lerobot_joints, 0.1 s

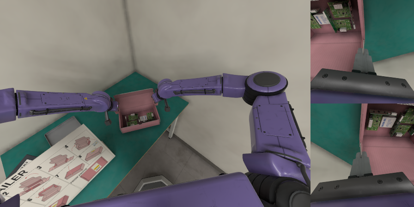R joints 103 34 61 99 -90 -59 68, 585 -99 974, 43 13 -89, -36 93 -3, 2. L joints 122 34 39 110 -92 -48 84, 558 170 974, 45 -3 -89, 15 99 4, 2. Torso joints 826. Base. Head -9 52. Camera 123 -12 1535, 61 -10 -78, -16 -99 0
{"right_j1.pos": 102.9, "right_j2.pos": 33.7, "right_j3.pos": 61.4, "right_j4.pos": 99.2, "right_j5.pos": -90.4, "right_j6.pos": -58.5, "right_j7.pos": 68.1, "right_grip.pos": 2, "left_j1.pos": 121.7, "left_j2.pos": 33.8, "left_j3.pos": 38.6, "left_j4.pos": 109.6, "left_j5.pos": -92.5, "left_j6.pos": -48.0, "left_j7.pos": 84.2, "left_grip.pos": 2, "t1.pos": 825.8, "forward.pos": 0.0, "left.pos": 0.0, "turn_left.pos": 0.0, "pan.pos": -9.2, "tilt.pos": 51.7}

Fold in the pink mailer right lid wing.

{"right_j1.pos": 103.2, "right_j2.pos": 29.8, "right_j3.pos": 58.9, "right_j4.pos": 102.5, "right_j5.pos": -99.7, "right_j6.pos": -62.8, "right_j7.pos": 97.3, "right_grip.pos": 0, "left_j1.pos": 120.6, "left_j2.pos": 27.4, "left_j3.pos": 38.5, "left_j4.pos": 111.5, "left_j5.pos": -99.2, "left_j6.pos": -54.7, "left_j7.pos": 114.8, "left_grip.pos": 0, "t1.pos": 826.0, "forward.pos": 0.0, "left.pos": 0.0, "turn_left.pos": 0.0, "pan.pos": -9.2, "tilt.pos": 51.7}
